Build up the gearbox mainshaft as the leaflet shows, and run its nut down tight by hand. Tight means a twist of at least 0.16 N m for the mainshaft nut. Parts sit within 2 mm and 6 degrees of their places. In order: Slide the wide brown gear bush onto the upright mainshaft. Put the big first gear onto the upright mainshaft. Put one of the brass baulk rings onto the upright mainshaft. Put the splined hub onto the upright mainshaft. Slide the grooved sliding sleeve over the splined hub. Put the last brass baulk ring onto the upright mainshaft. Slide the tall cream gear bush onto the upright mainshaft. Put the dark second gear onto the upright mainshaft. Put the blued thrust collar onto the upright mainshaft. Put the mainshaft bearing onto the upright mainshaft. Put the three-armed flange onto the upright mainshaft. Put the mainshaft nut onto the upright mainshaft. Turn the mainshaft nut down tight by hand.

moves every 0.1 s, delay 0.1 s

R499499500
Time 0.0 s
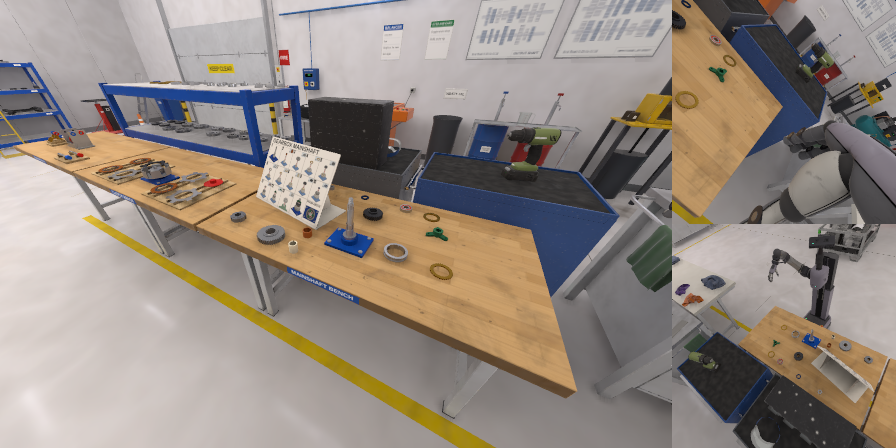C534 R605533299500600500552500586081t513490603i518589604m503590605r489590602e591528214 E531535

R499497500
R499490500e500491500
R498482500e500482500
R498473500e499475501
R498470500e498474502
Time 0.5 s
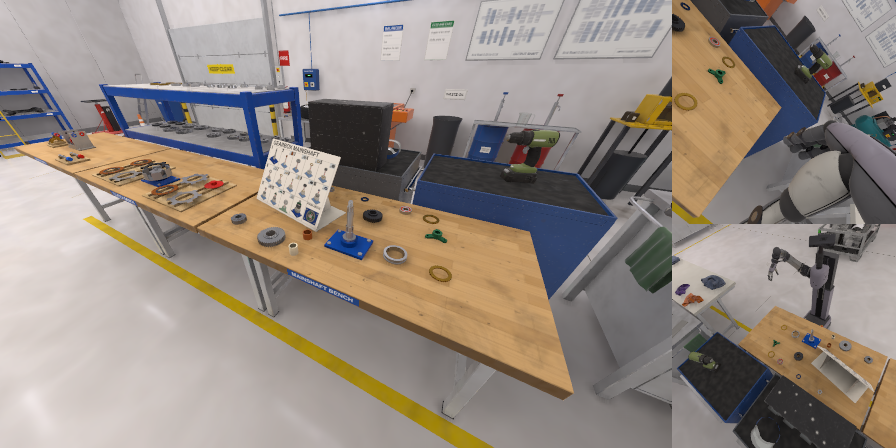C534 R605532298500600500552500586081t513490603i518589604m503590605r489590602e591528215 E531535

R499472500e499475502
R499475501e500476500
R499476501e501476500
R499477500e501476499
R498481500e503478497
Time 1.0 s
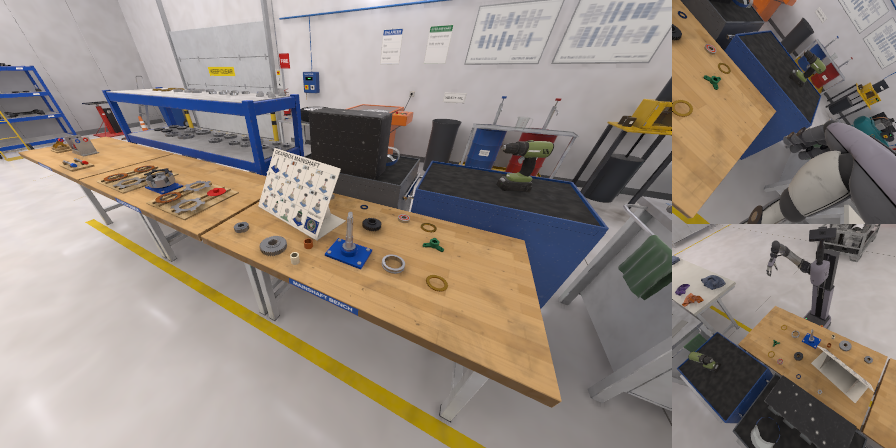C534 R605532299500600500552500586081t513490603i518589604m503590605r489590602e590528215 E531535

hold
hold
hold
hold
hold
hold
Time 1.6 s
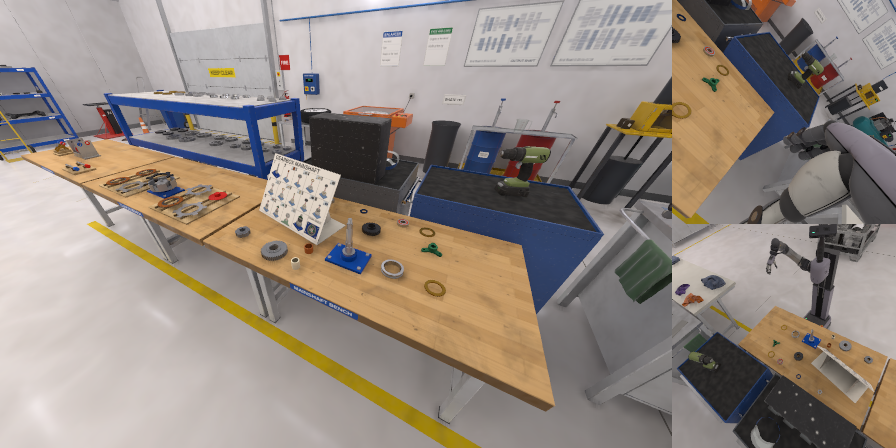C534 R605533299500600500552500586081t513490603i518589604m503590605r489590602e591529214 E531535

R499499500
R500498501501501500500
R501497503504503499500
R503495505507506499500
R505492507510509498500e503503498
R506489509513511498500e504505499
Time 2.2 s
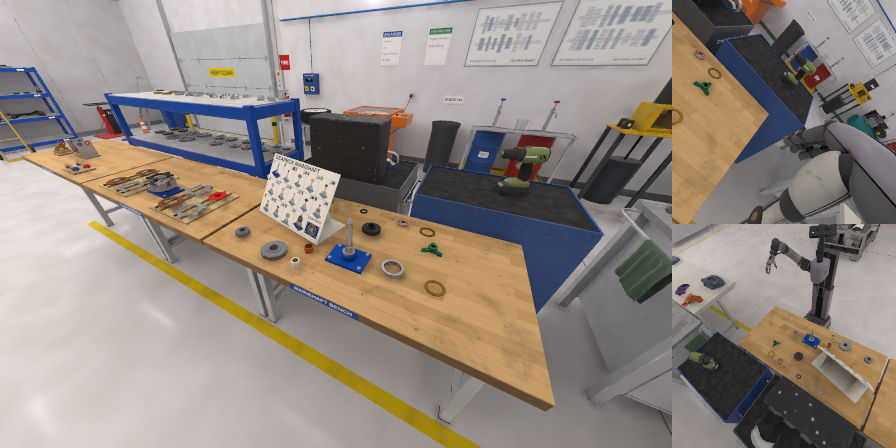C534 R606532300501600505556495583081t513490603i518589604m503590605r489590602e591529214 E531535

R508486512516512498500e505506498
R509482513520513499500e505506497
R509477513524514499500e506506495
R508471513528514499500e506508494
R507464512532513500500e507508494
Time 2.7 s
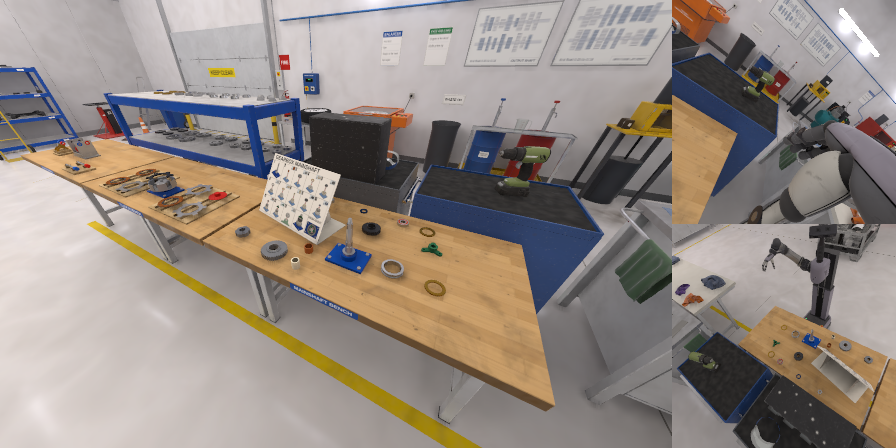C534 R611523307507592538572469562081t513490603i518589604m503590605r489590602e594532212 E531535

R505459511536512501500e508510493
R501453508540509501500e508510493
R497450506542506502500e508511492
R491451506543501502500e507511494
R484459511541495503500
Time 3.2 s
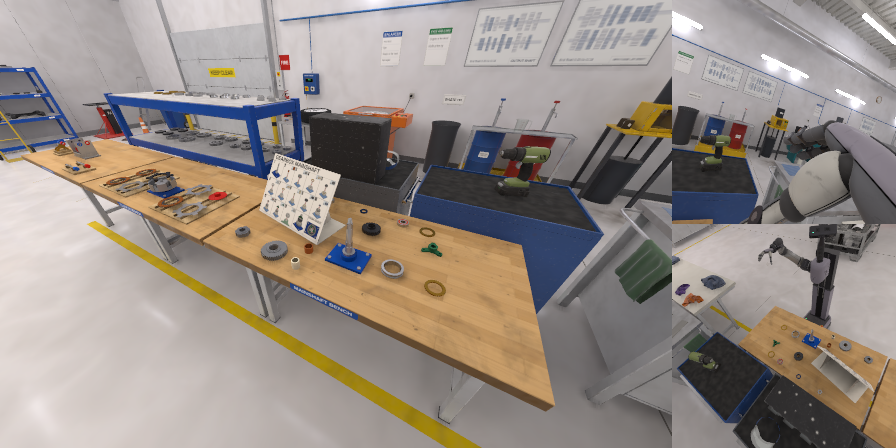C534 R613504312513561578579446529081t513490603i518589604m503590605r489590602e596535210 E531535

R477474520537488504500
R469495532530481505500e507510506
R460518541523474506500e506509509
R451535544515467508500e505509511
R443543536509461509500e506513511
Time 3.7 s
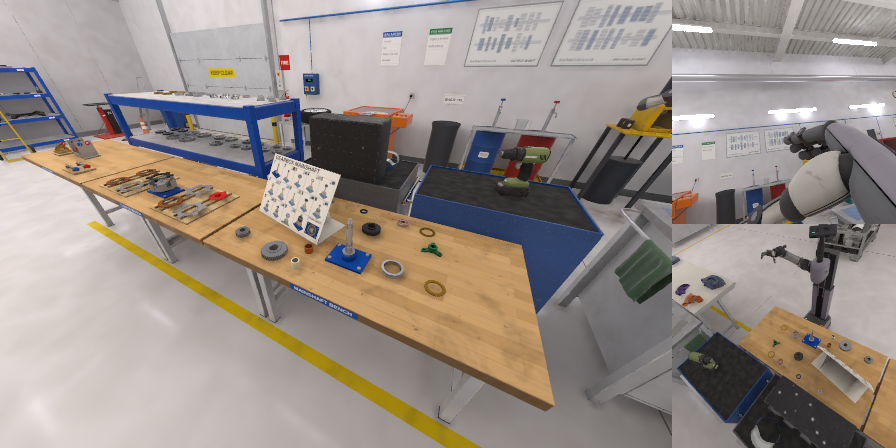C534 R600498324487516598578441520081t513490603i518589604m503590605r489590602e599540211 E531535

R439538520506456508500e508516508
R439527499503455505500e509517502
R443520482499456501500e509518497
R449521471494460497500e508518494
R456531469487466491500e508518493
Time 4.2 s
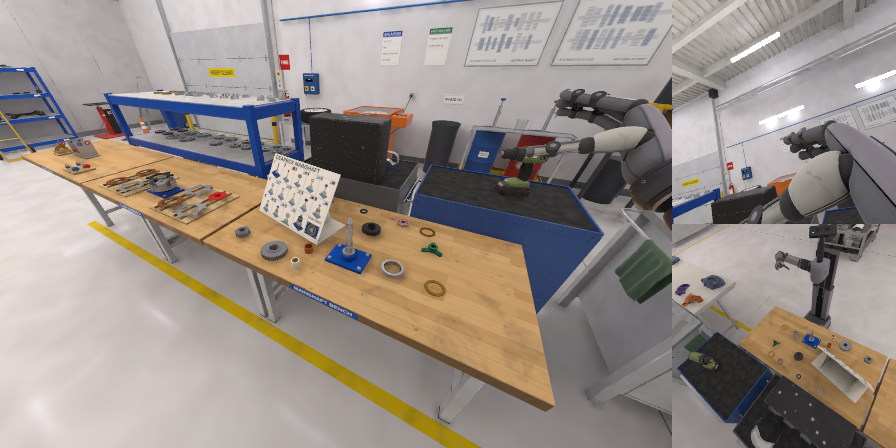C534 R572512327429508570555444562081t513490603i518589604m503590605r489590602e602546214 E531535

R464543472481473486500e507517494
R474554475477481481500e506515494
R484561479474488478500e505514495
R495564481473494476500e504513496
R506564483473500475500e503511497
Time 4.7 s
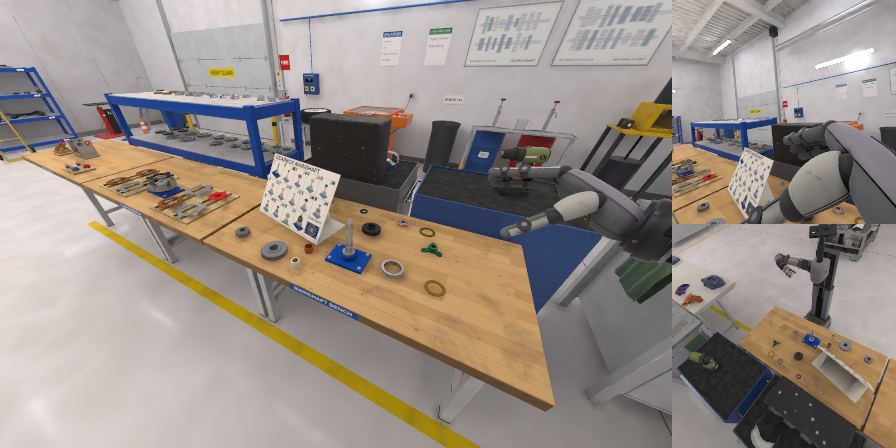C534 R559535314417544534517462591081t513490603i518589604m503590605r489590602e605553211 E531535

R517561485474506476500e503511496
R525555487475512477500e503510496
R532549488477516478500e502508497
R537541488480520479500e502509496
R540533488483522481500e502509495
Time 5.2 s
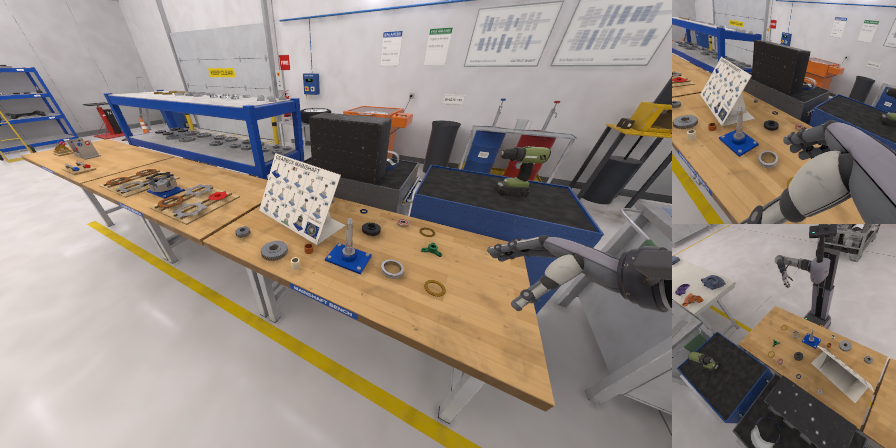C534 R569562307442579519523493597081t513490603i518589604m503590605r489590602e607558209 E531535

R541526488486523482500e501506497
R540519489489523484500e501505497
R536514489491522486500e501505497
R532509489494520488500e501505497
R528506490495518490500e501505497
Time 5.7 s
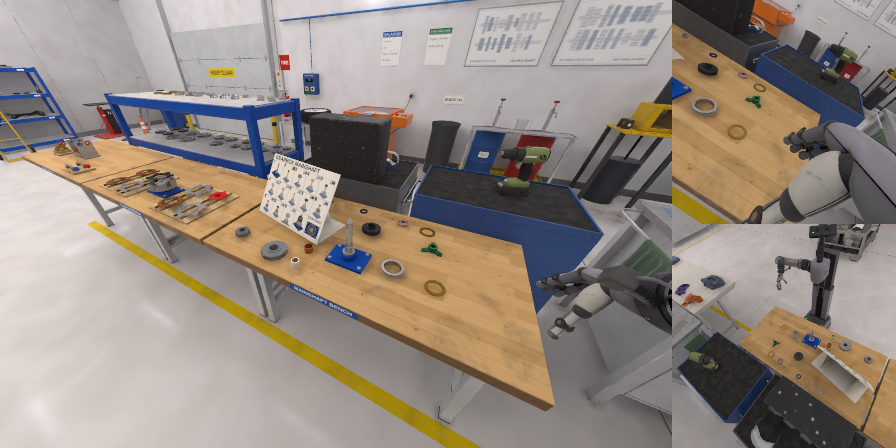C534 R588573302470594518555502584081t513490603i518589604m503590605r489590602e607561207 E531535

R524503491497516491500e501505497
R518502493498513493500
R513500495499510495500
R507500497499506497500
R503499498
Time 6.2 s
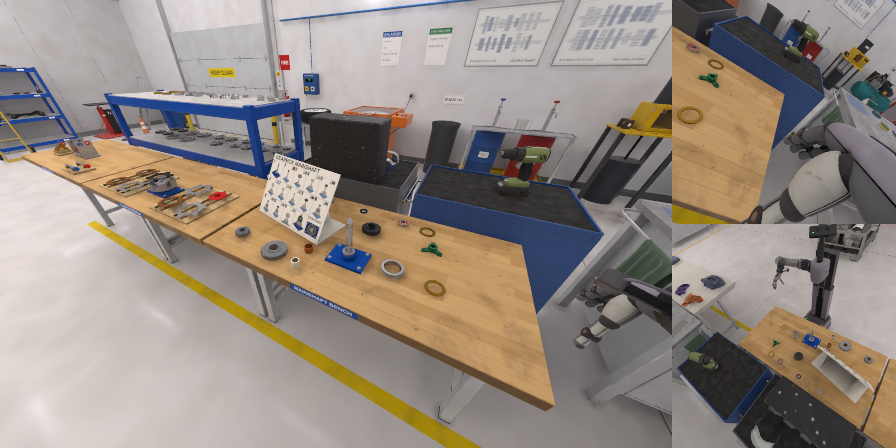C534 R599575298485597519572497570081t513490603i518589604m503590605r489590602e608563206 E531535

hold
hold
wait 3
R497499501
hold
hold
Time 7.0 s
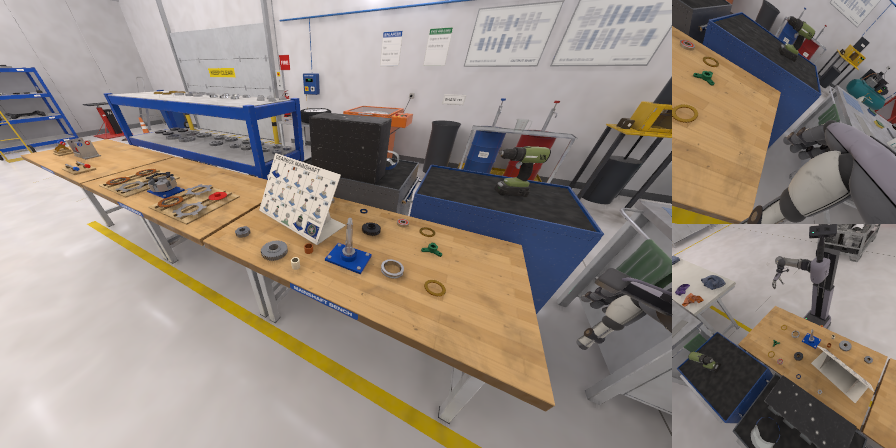C534 R599574298486597519572497569081t513490603i518589604m503590605r489590602e608563206 E531535

hold
hold
B500501500
B502506500
B503513500
B505520501
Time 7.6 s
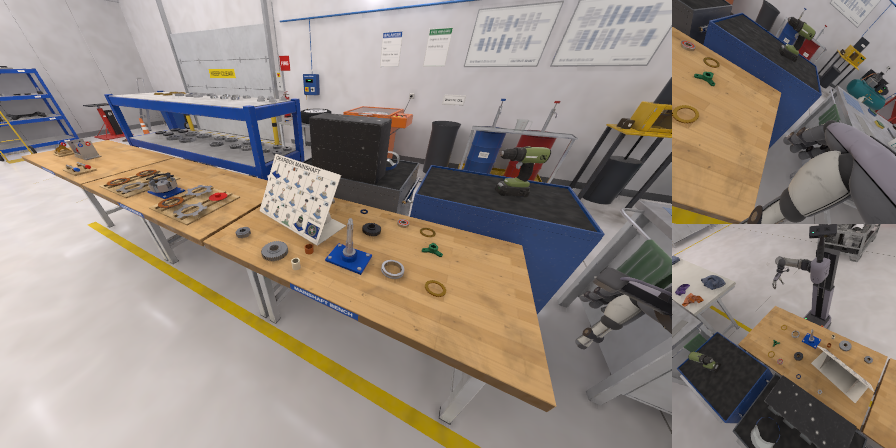C534 R598574298485597519572497569081t513490603i518589604m503590605r489590602e607563207 E531535

B507526501
B509533501
B511539501
B512545502
B513550502
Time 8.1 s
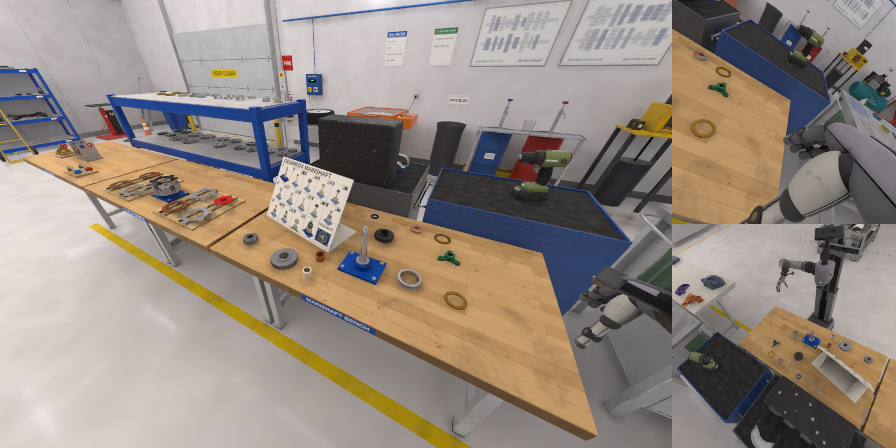C534 R598574298486597519572497569081t513490603i518589604m503590605r489590602e607563207 E531535

B515555502
B516559502
B517562502
B517565502
B518567502
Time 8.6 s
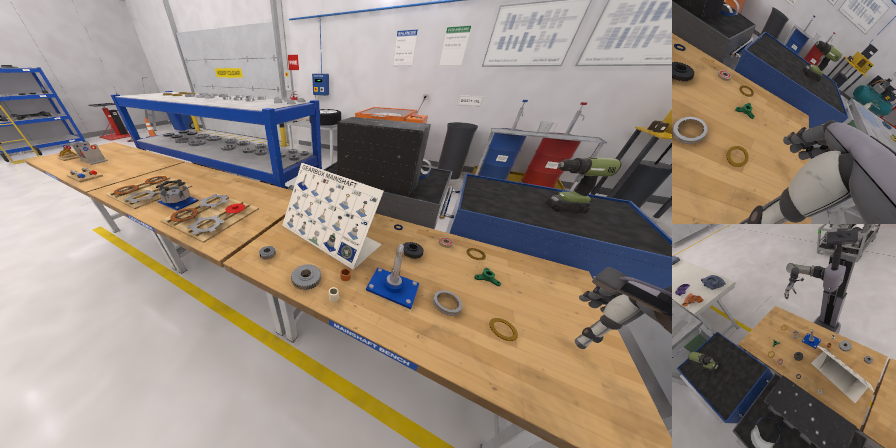C534 R598574298486597519572497569081t513490603i518589604m503590605r489590602e610563204 E531535

B518569502
B518569502
B518569502
B518569502
B518568502
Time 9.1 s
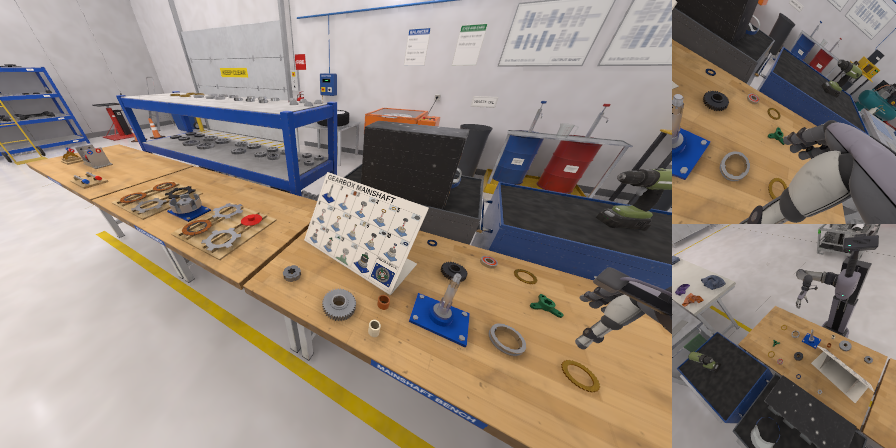C534 R599574298486597519572497569081t513490603i518589604m503590605r489590602e610563203 E531535

B518565502
B517562502
B516559502
B515555502
B513550502
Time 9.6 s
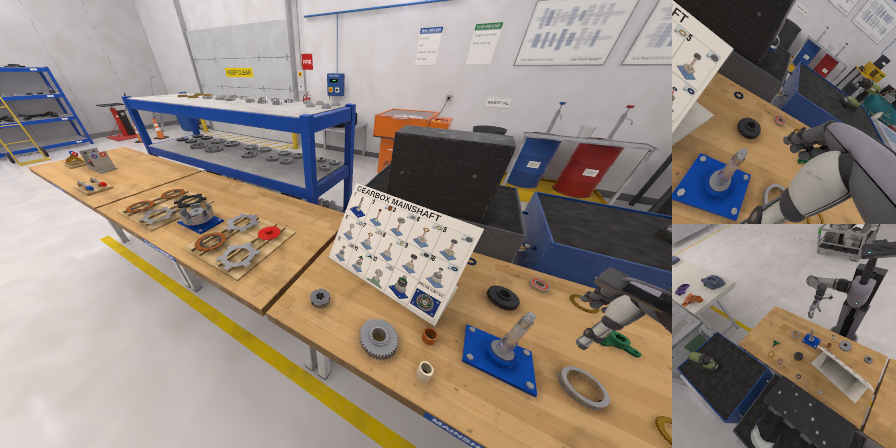C534 R599574298486597519572497569081t513490603i518589604m503590605r489590602e608563206 E531535

B512545502
B510539501
B509533501
B507527501
B506521501
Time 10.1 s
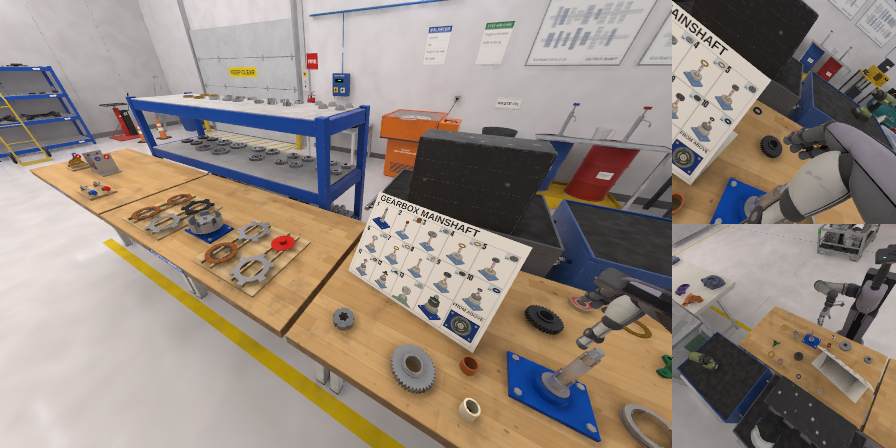C534 R599574298486597519572497569081t513490603i518589604m503590605r489590602e609563205 E531535

B504513500
B502506500
hold
hold
hold
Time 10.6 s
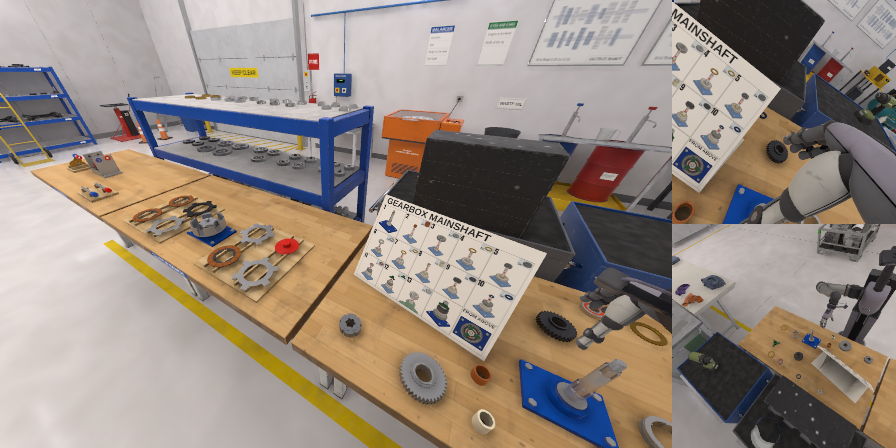C534 R599574298486597519572497569081t513490603i518589604m503590605r489590602e608563206 E531535

hold
R496512502501501501500
R495526501502503502500
R493543501504506504500
R492553501505508505500
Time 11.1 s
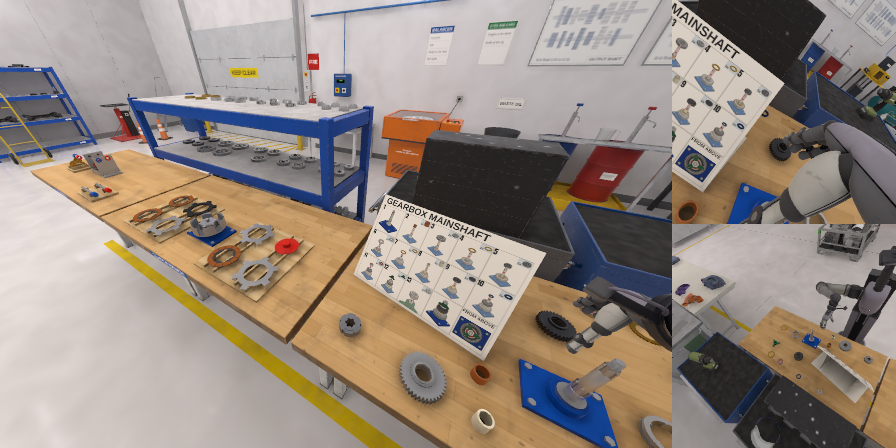C534 R598580298485597521574497568081t513490603i518589604m503590605r489590602e608564205 E531535

R490561502506510506500
R489563502507511506500
R488563501507511506500
R488562500507510506500e501521495
R488556498506508506500
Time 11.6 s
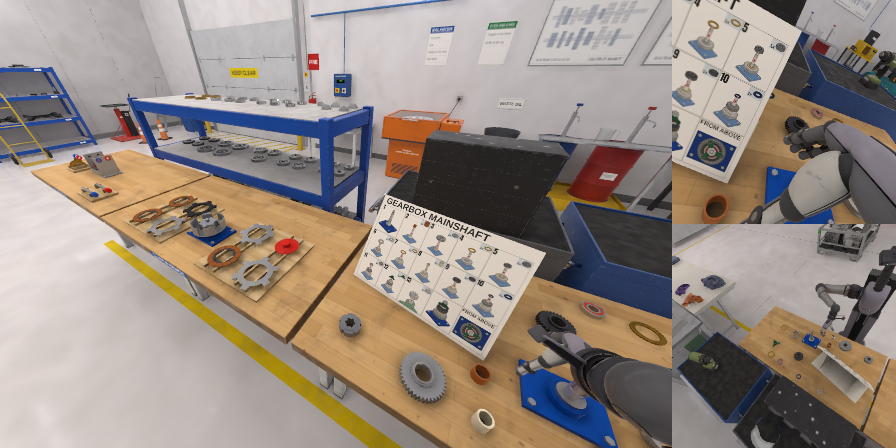C534 R594607299480592533584498555081t513490603i518589604m503590605r489590602e608571201 E531535

R488548496505507505500
R489535495
R490524494
R493513496
hold
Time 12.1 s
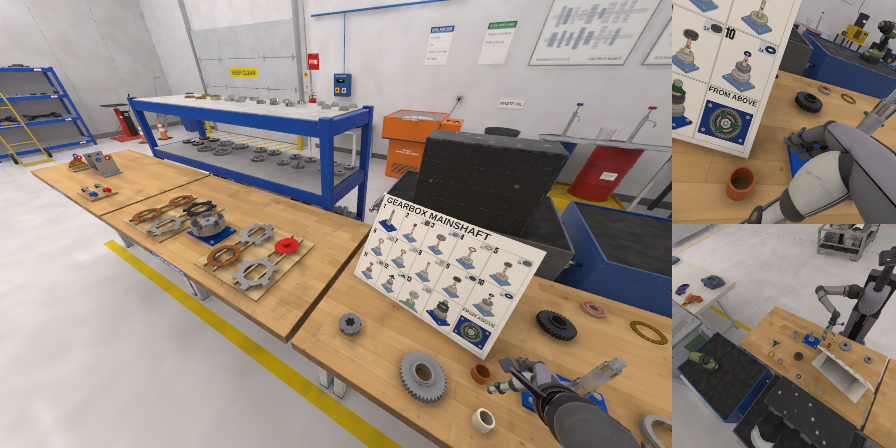C534 R589624298478589540588500548081t513490603i518589604m503590605r489590602e608577200 E531535

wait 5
R500499500
hold
hold
hold
E498500
E484503
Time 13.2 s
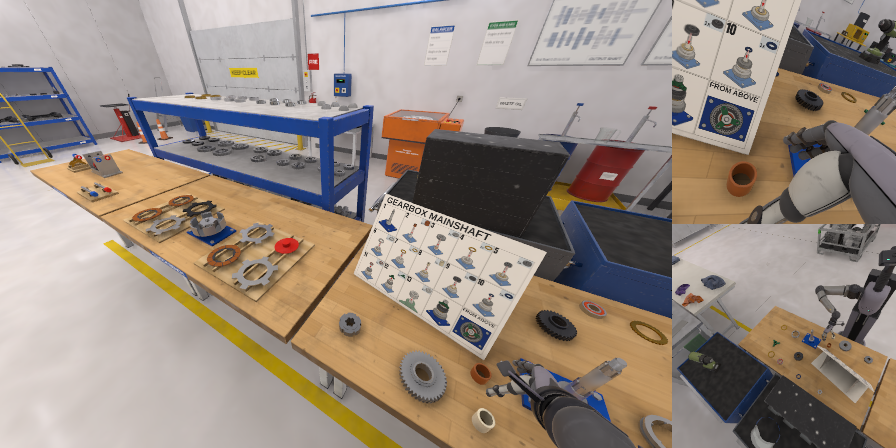C534 R589625297478589539588500548081t513490603i518589604m503590605r489590602e608578200 E531535

E458509
E425515
E393521
E369526
R499500500 E356529
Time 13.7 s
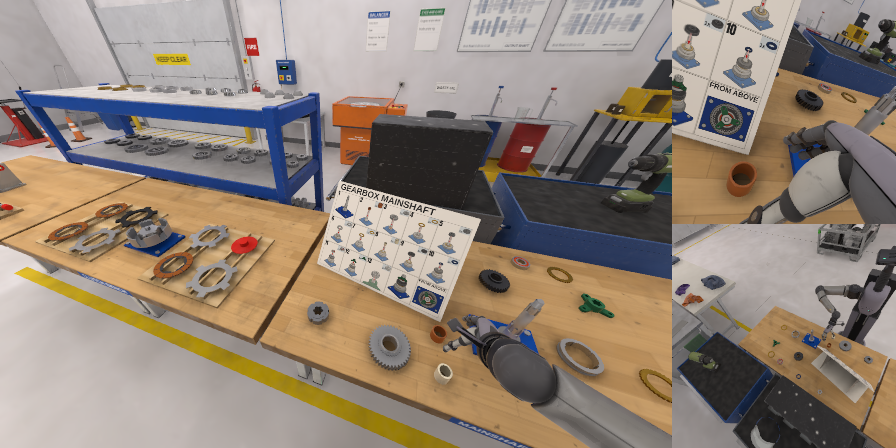C537 R567624318469589532572500570081t513490603i518589604m503590605r489590602e611576229 E516538

E355529
E367527
E390522
E422516
hold
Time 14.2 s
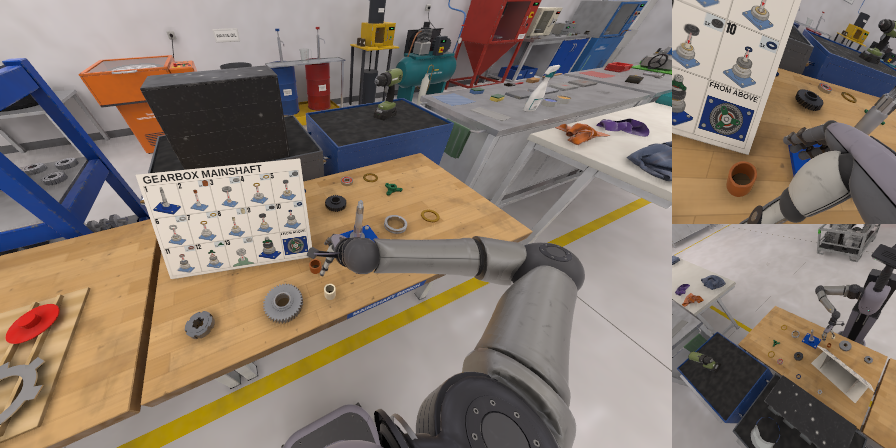C546 R484621340455589501502500600081t513490603i518589604m503590605r489590602e578573308 E471547

hold
hold
hold
hold
hold
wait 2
